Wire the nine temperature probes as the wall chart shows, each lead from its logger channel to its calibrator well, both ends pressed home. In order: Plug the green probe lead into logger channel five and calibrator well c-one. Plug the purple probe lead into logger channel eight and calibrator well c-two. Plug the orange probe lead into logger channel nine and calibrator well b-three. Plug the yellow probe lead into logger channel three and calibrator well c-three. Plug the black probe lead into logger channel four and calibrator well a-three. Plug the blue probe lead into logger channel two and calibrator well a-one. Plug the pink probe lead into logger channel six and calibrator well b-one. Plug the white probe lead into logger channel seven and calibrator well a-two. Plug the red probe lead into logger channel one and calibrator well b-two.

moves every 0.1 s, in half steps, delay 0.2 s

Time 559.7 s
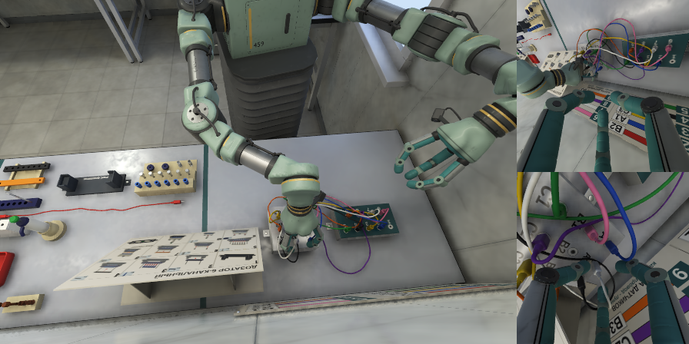C563 R529666280510593464524462410044t500470647i526515647m474515647e467613344 L584614307445579473571561535027t500521646i519489647m481489646e610588391

R480502511477506494500
R486504510483504495500
R493506507489500496500
R495508505492500499500m499500500
R497508506492496497500
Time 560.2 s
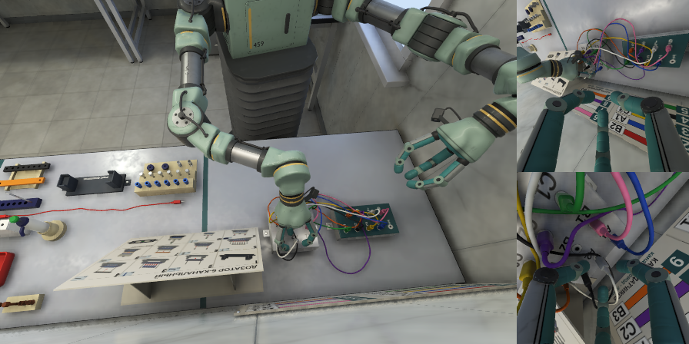C563 R526667281512585449519448417045t500469647i527516647m474516647e456617344 L584614307445579473571561535027t500521646i519489647m481489646e610588391

R503504507490490490500
R507502507489484482500t500502499i498499499m503498499
R508500510490480478500t500508497i490494496m511493496
R508500510491478482500t500501500i499499500m501498500
R508498510489478494500t500507498i491495497m509494496
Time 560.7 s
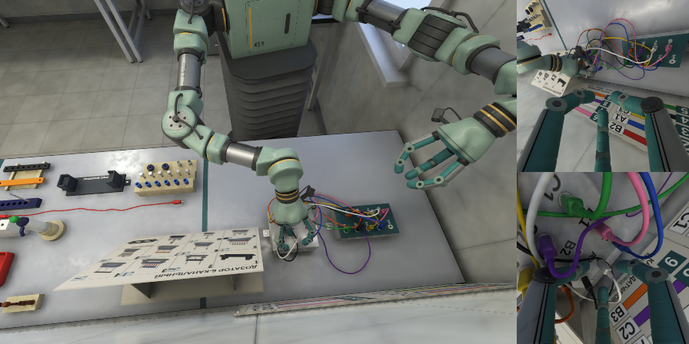C563 R527668282519581444520441422045t500470647i527515646m473516647e451620345 L585614307445579473571561535027t500521646i519489647m481489646e610588391

R509498508485480505500t500514495i483490492m517489491
R509498508482482511500t500522490i474485485m527484484
R509498508481482515500t500518492m522487487
R510500512479478517500t500489506i513508508m491506506
R510502514479478517500t500482509i518511510m489510507
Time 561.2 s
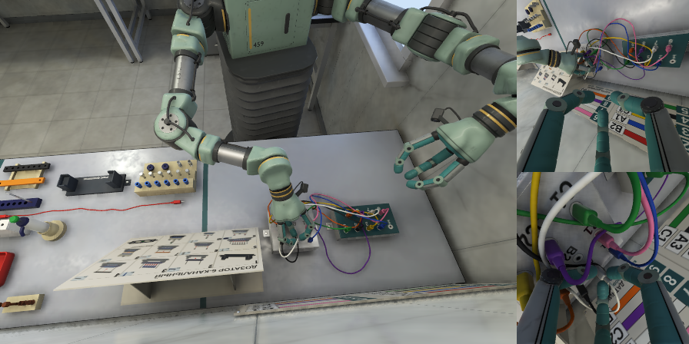C563 R529669282531574441530433432009t500486641i509505639m487507641e446624346 L584614307445579473571561535027t500521646i519489647m481489646e610588391

R508502514t500481508i522513510m488511506
Rt500492503i509505503m491508504
Rt500496501i500500499m498502500
R500500502500500500500i498499499m502498499
Rm504497498
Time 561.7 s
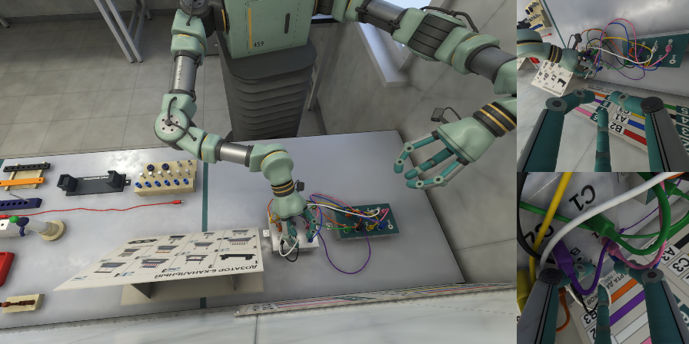C563 R530669284532570435544429445038t500475646i524514647m476515648e445625346 L584614307445579473571561535027t500521646i519489647m481489646e610588391

hold
R500496502
hold
Rt500496501
hold
R497498504
Rt500495501i501500500m499500500
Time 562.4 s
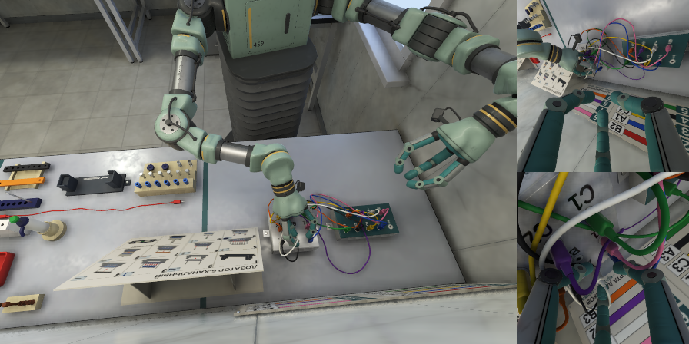C563 R530668284532570435544429445035t500475646i522513646m478513647e446625346 L584614307445579473571561535027t500521646i519489647m481489646e610588391

R494496501508508501500
R490494496518516503500t500494501i501501500m498501500
R487490492524520502500t500494502m499501500
R487490492526522502500t500493501i502501500m498502500
R484494489527522507500t500493501i502501500m498501500
R483498491529522509500
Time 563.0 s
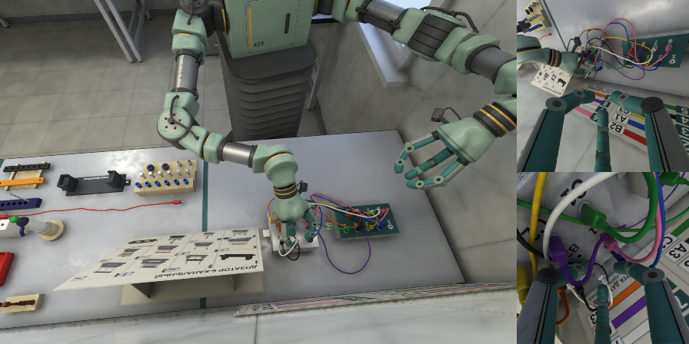C563 R529668283525576440540436434039t500472647i523514647m477513647e448622346 L585614307445579473571561535027t500521646i519489647m481489646e610588391

R487502492523518506500i501501500
R490506496518516501500t500498500
R492508499513514498500
R492508501509512495500t500499501
R494506501505508497500
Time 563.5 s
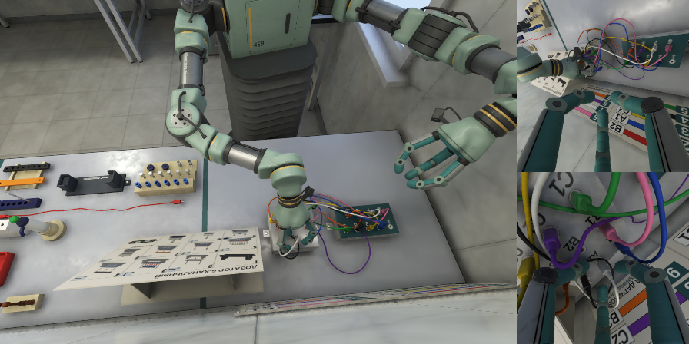C563 R526669281515587453530451419043t500469647i525515647m475514647e456617344 L585614307445579473571561535027t500521646i519489647m481489646e610588391

Rm499501500
R498504500503502496500
R500504498503502492500
R502504498504502489500m499500500
R504506501502502486500
